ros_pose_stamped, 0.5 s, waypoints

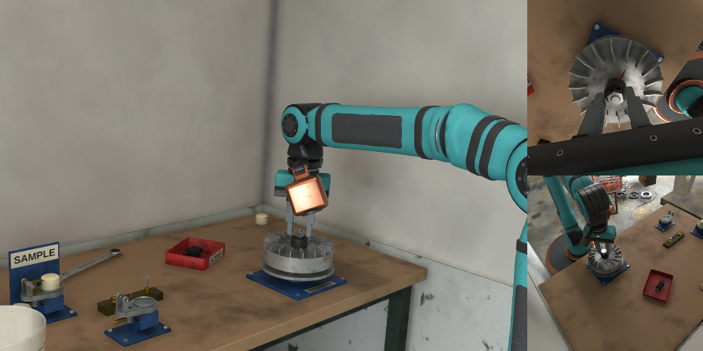R 558 -278 115, 0 0 -100, -97 -26 0, 29. Camera 90 1046 559, 38 -90 -23, -92 -40 5
pose: {position: {x: 0.5581, y: -0.2777, z: 0.1150}, orientation: {x: 0.793, y: -0.609, z: 0.001, w: 0.000}}
gripper: {position: 0.0293}

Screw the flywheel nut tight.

pose: {position: {x: 0.5579, y: -0.2773, z: 0.1153}, orientation: {x: 0.791, y: -0.611, z: 0.001, w: -0.001}}
gripper: {position: 0.0012}
